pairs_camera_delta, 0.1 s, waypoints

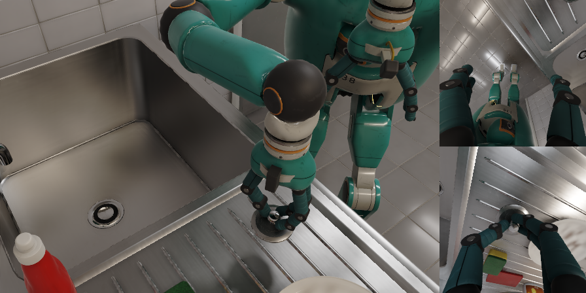R 84 101 677, -1 71 71, 90 32 -31, 8, tips 0 -15 145, 12 6 146, -12 15 147. L 231 -70 714, 0 70 71, -99 -12 12, 126, tips 0 75 145, 12 -74 147, -12 -74 147. Camera 912, 0 -70 -71

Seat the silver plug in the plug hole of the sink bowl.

R: position x=-62 y=-31 z=+31 rotation rx=+0.6 ry=+0.5 rz=-0.6 grip=-8 thumb thumb_x=+0 thumb_y=+15 thumb_z=-7 index index_x=+0 index_y=-8 index_z=-3 middle middle_x=+0 middle_y=-17 middle_z=-7 | L: position x=+0 y=+1 z=+1 rotation rx=+0.1 ry=+0.1 rz=-0.1
